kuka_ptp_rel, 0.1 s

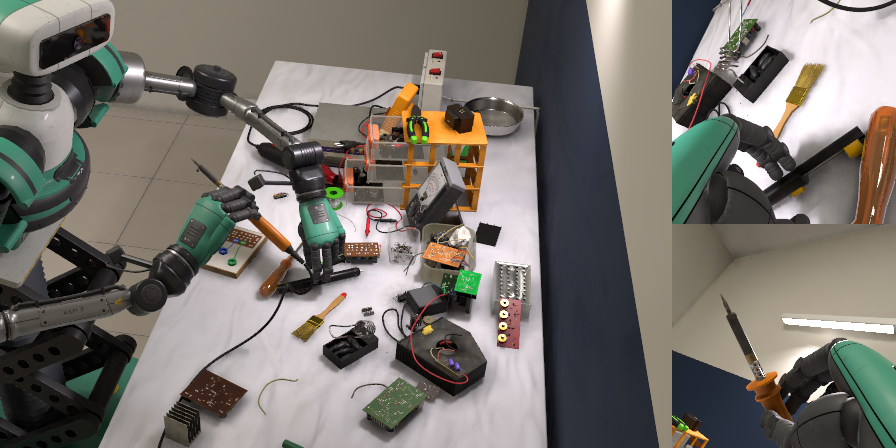R joints 77 90 -72 126 41 33 46, 489 -148 304, 48 81 -34, 17 30 94, 11, tips 22 40 122, 21 69 127, 4 63 127, -12 52 121, -27 57 109. L joints 76 40 -69 93 76 -56 -13, 580 65 29, 1 0 -100, -51 86 -1, 38, tips 15 -20 125, 23 -73 125, 7 -73 125, -10 -41 66, -21 -39 60. Torso joints 153. Base. Camera 787 -1329 1181, -10 80 -59, 99 15 4

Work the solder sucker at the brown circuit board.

R: GRIP(0.4)
L: PTP_REL {A1 -0.21, A2 -0.05, A3 0.25, A4 -0.13, A5 0.19, A6 0.57, A7 -0.30}
L: GRIP(38.1)
